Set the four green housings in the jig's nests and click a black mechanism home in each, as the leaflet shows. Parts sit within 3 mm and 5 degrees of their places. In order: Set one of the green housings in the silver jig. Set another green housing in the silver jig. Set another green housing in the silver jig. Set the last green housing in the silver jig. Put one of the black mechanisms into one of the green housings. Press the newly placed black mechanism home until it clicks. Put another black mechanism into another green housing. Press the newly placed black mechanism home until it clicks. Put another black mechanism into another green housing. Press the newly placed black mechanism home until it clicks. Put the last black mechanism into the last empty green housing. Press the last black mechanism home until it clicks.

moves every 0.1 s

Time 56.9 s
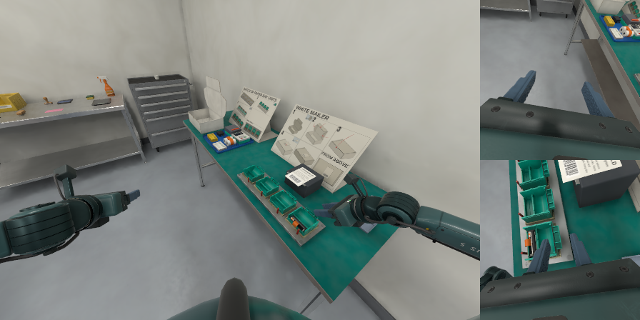C536 R573617337465576554584500554036e633557247 L414589330482558580598500521083e366543240

R550503511501498500500
R549504510501498500500
R550504510500498500500
R549503511500498501500
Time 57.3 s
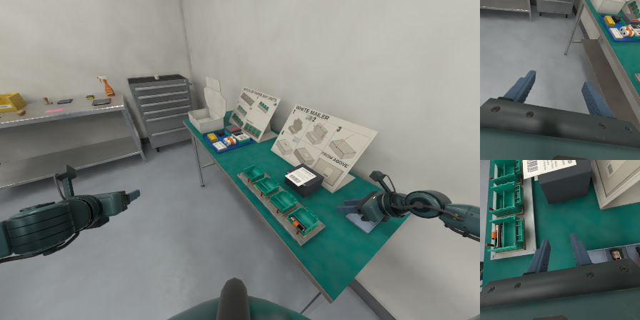C536 R595618342463576554582500557036e634550245 L414589330482558580598500521083e366543240

R548503511500498501500
R545503510500498500500
R540503509500498500500
R530502507500498500500
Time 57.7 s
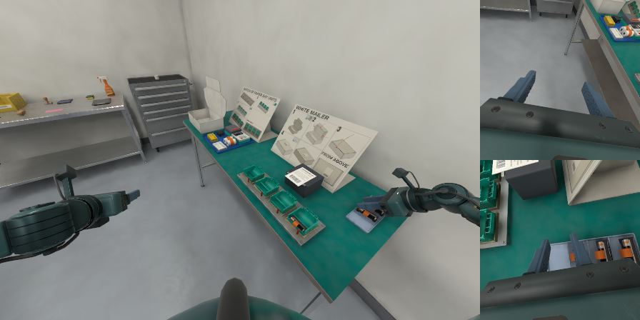C536 R615620347461576552581501559036e634555247 L414589330482558580598500521083e366543240

R519502504
R509501502
hold
hold
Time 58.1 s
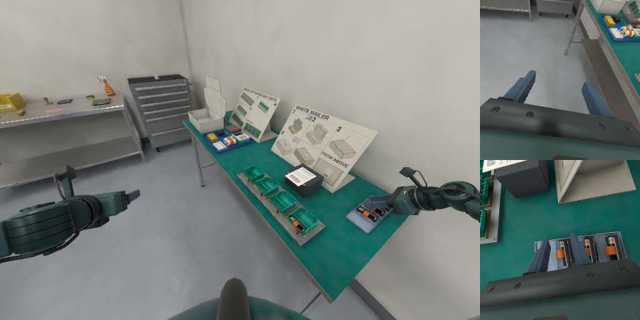C536 R621620348461576552580501560036e633557248 L414589330482558580598500521083e366543240

hold
R501506497501500499500
R502513494501501499500
R503518493
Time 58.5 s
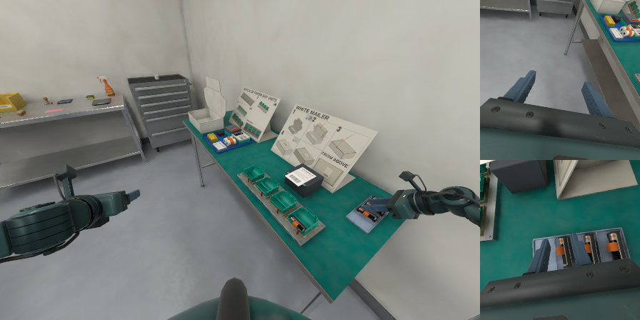C536 R621624346462576553581499559036e633557247 L414589330482558580598500521083e366543240

R502520495
R501517497
R499512499
R500506500
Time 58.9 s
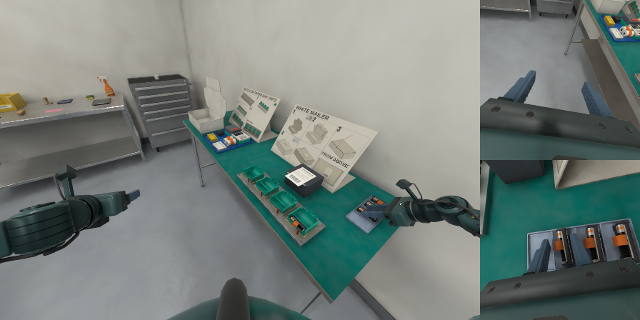C536 R622630345462576553581499559036e632561247 L414589330482558580598500521083e366543240

hold
hold
R499500500500500500479
hold
hold
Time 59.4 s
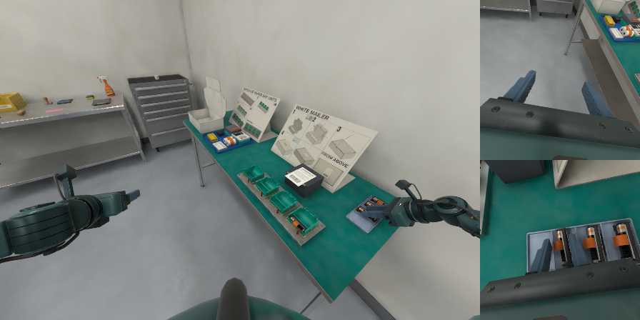C536 R622630345462576553581499559027e632561247 L414589330482558580598500521083e366543240

hold
hold
hold
R501493500
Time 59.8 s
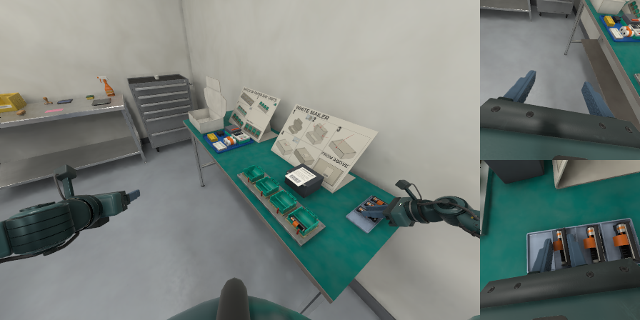C536 R622630345462576553581499559026e632561247 L414589330482558580598500521083e366543240

R501485500
R499473500500501500500
R497463500
R492458499
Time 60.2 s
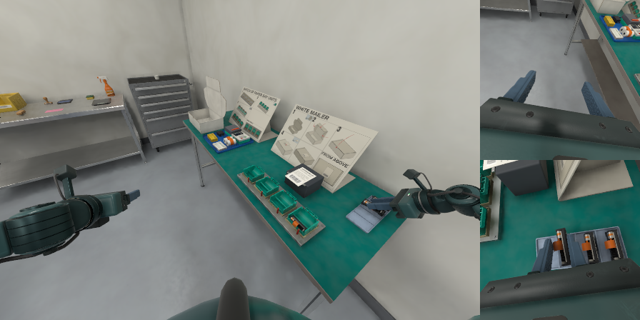C536 R621617345462576554581499558026e634553245 L414589330482558580598500521083e366543240

R484459500
R473470502500501500500
R462484504
R453496505500501501500
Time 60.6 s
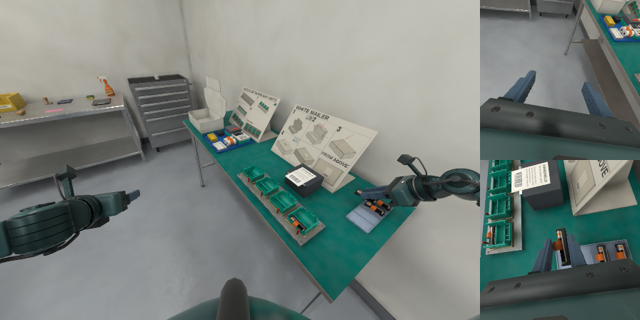C536 R607606346463576554582499557026e635545244 L414589330482558580598500521083e366543240

R449504506
R447507506500501500500
R446508506500502500500
R446508506
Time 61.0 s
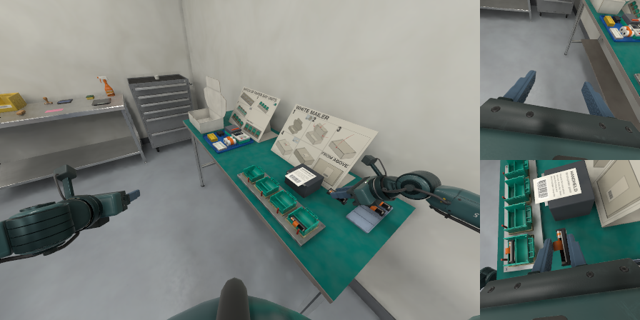C536 R583609348464576555583499556026e633557249 L414589330482558580598500522083e366543240

R447508505500501500500
R447507505500501500500
R446507506500501500500
R447507506500501500500
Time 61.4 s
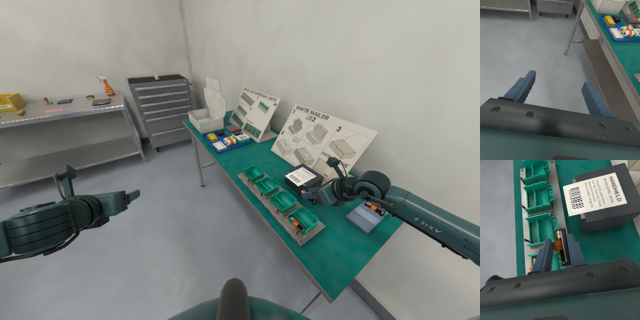C536 R562612351464576555584500555026e625572260 L414589330482558580598500522083e366543240

R448508505501501500500
R452509505501502500500
R458509504
R472508503
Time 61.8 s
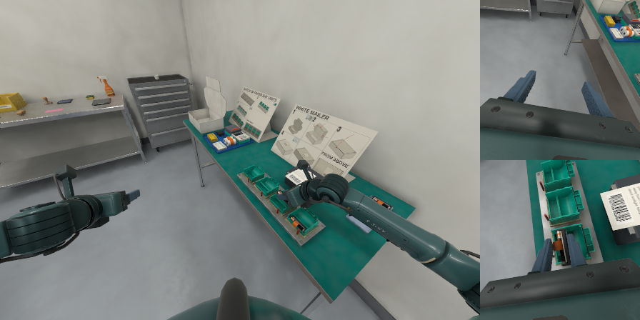C536 R540617353465575556585499553026e612585270 L414589330482558580598500522083e366543240

R485506502
R494504500
hold
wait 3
R501501500
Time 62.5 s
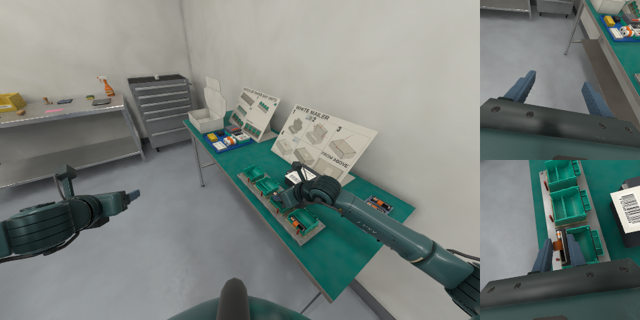C536 R537618353465575556585499553026e609587271 L414589330482558580598500521083e366543240

R501505501
R501509501
R500512500
R500513500500501500500
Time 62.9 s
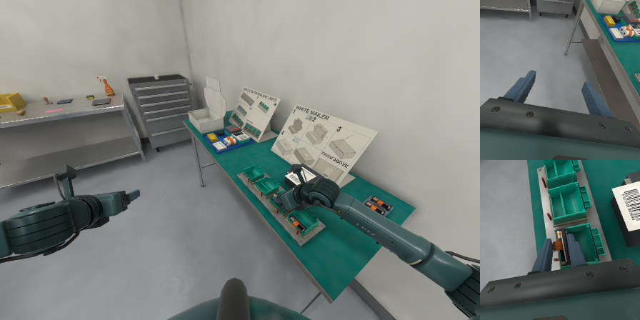C536 R538622353465575556585499553026e609588270 L414589330482558580598500521083e366543240

R500513500
R500512500
R500509500
R500505500
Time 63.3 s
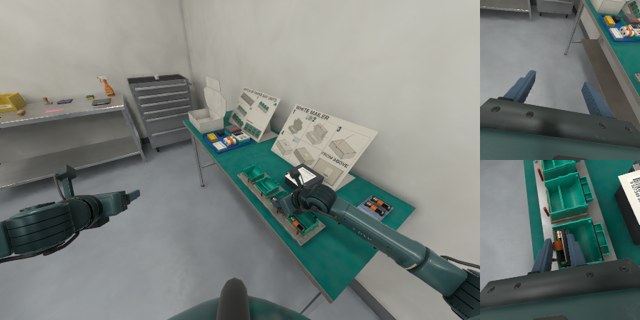C536 R538627353466575557585499552026e608590269 L414589330482558580598500521083e366543240

R500502500
hold
hold
R500500500
R500499500499500500510
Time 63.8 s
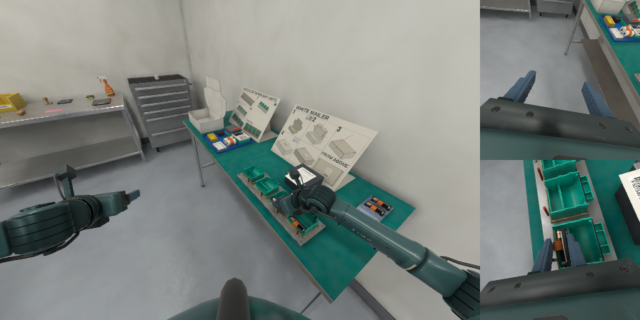C536 R538627353466575557585499552026e608590269 L414589330482558580598500521083e366543240

R500499500499500500507
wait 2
R500499500
R500495500
R499491499
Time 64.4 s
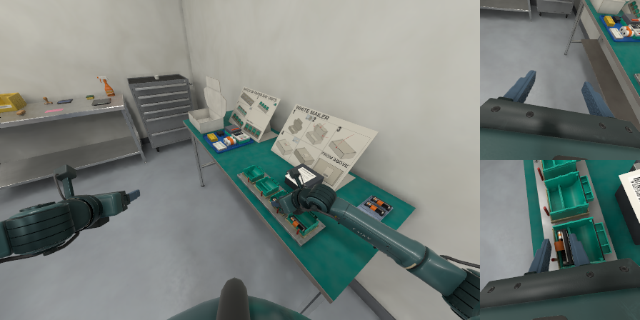C536 R538626353466575556585500552033e608590270 L414589330482558580598500521083e366543240

R496493497
R493498496
R494504497
R497508499
